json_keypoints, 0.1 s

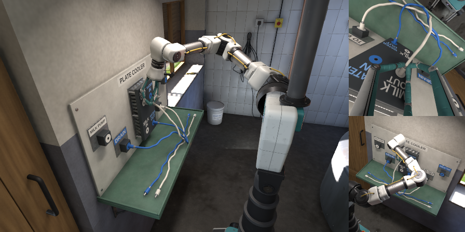R 606 -139 293, 28 4 -96, -12 99 1, 3, tips 0 -12 199, 4 5 200, 0 5 195. Base. Camera 99 709 782, 35 -79 -50, -92 -38 -4
{"arm": {"points": [572.5, -144.6, 408.5, 607.0, -151.0, 293.2, 604.3, -127.9, 293.4], "thumb": [0.0, -12.2, 198.8], "index": [4.3, 4.9, 199.6], "middle": [-0.4, 5.3, 194.9]}, "base": [0.0, 0.0, 0.000]}

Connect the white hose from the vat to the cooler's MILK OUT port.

{"arm": {"points": [565.9, -141.5, 410.3, 600.6, -151.3, 294.9, 596.9, -121.4, 295.1], "thumb": [0.0, -19.9, 198.8], "index": [15.8, 8.9, 198.1], "middle": [-15.9, 9.3, 198.4]}, "base": [0.1, 0.0, 0.000]}
